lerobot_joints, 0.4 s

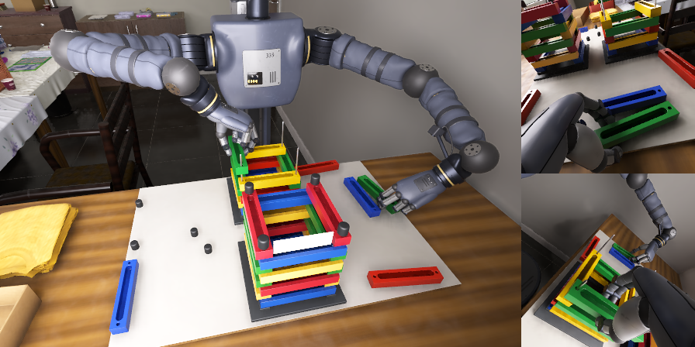R joints 112 54 -106 112 126 -57 -43, 444 -130 170, 1 0 -100, -2 100 0, 22, tips 15 27 124, 24 65 125, 6 64 126, -10 43 56, -22 42 51. L joints 80 41 -91 53 132 -85 -65, 558 262 27, -39 -8 -92, -20 98 0, 36, tips 15 -21 124, 24 -72 126, 7 -72 125, -10 -40 66, -21 -39 59. Torso joints 647. Base. Camera 1057 -193 564, -78 15 -61, 20 98 0
{"right_j1.pos": 111.5, "right_j2.pos": 53.6, "right_j3.pos": -106.3, "right_j4.pos": 111.6, "right_j5.pos": 126.1, "right_j6.pos": -57.2, "right_j7.pos": -43.1, "right_grip.pos": 23, "right_thumb_x.pos": 14.9, "right_thumb_y.pos": 27.1, "right_thumb_z.pos": 124.3, "right_index_x.pos": 23.8, "right_index_y.pos": 64.5, "right_index_z.pos": 125.4, "right_middle_x.pos": 6.4, "right_middle_y.pos": 64.5, "right_middle_z.pos": 125.7, "right_ring_x.pos": -10.1, "right_ring_y.pos": 42.7, "right_ring_z.pos": 56.0, "right_little_x.pos": -21.7, "right_little_y.pos": 41.8, "right_little_z.pos": 50.7, "left_j1.pos": 79.6, "left_j2.pos": 41.4, "left_j3.pos": -91.2, "left_j4.pos": 53.5, "left_j5.pos": 131.7, "left_j6.pos": -84.9, "left_j7.pos": -64.7, "left_grip.pos": 37, "left_thumb_x.pos": 14.7, "left_thumb_y.pos": -21.4, "left_thumb_z.pos": 124.4, "left_index_x.pos": 24.3, "left_index_y.pos": -72.4, "left_index_z.pos": 125.9, "left_middle_x.pos": 6.7, "left_middle_y.pos": -72.0, "left_middle_z.pos": 125.3, "left_ring_x.pos": -9.9, "left_ring_y.pos": -40.2, "left_ring_z.pos": 65.8, "left_little_x.pos": -21.0, "left_little_y.pos": -38.7, "left_little_z.pos": 59.3, "t1.pos": 646.7, "forward.pos": 0.0, "left.pos": 0.0, "turn_left.pos": 0.0}

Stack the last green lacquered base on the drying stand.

{"right_j1.pos": 108.9, "right_j2.pos": 53.9, "right_j3.pos": -107.3, "right_j4.pos": 112.2, "right_j5.pos": 123.9, "right_j6.pos": -54.6, "right_j7.pos": -44.0, "right_grip.pos": 8, "right_thumb_x.pos": 17.1, "right_thumb_y.pos": 52.1, "right_thumb_z.pos": 116.3, "right_index_x.pos": 22.0, "right_index_y.pos": 51.7, "right_index_z.pos": 121.4, "right_middle_x.pos": 5.3, "right_middle_y.pos": 51.7, "right_middle_z.pos": 120.7, "right_ring_x.pos": -10.5, "right_ring_y.pos": 42.2, "right_ring_z.pos": 55.8, "right_little_x.pos": -21.3, "right_little_y.pos": 41.8, "right_little_z.pos": 50.6, "left_j1.pos": 79.6, "left_j2.pos": 41.3, "left_j3.pos": -91.2, "left_j4.pos": 53.4, "left_j5.pos": 131.6, "left_j6.pos": -84.9, "left_j7.pos": -64.8, "left_grip.pos": 37, "left_thumb_x.pos": 14.7, "left_thumb_y.pos": -21.5, "left_thumb_z.pos": 124.4, "left_index_x.pos": 24.3, "left_index_y.pos": -72.5, "left_index_z.pos": 125.9, "left_middle_x.pos": 6.6, "left_middle_y.pos": -72.3, "left_middle_z.pos": 125.5, "left_ring_x.pos": -9.9, "left_ring_y.pos": -40.3, "left_ring_z.pos": 65.9, "left_little_x.pos": -20.7, "left_little_y.pos": -38.7, "left_little_z.pos": 59.3, "t1.pos": 646.5, "forward.pos": 0.0, "left.pos": 0.0, "turn_left.pos": 0.0}
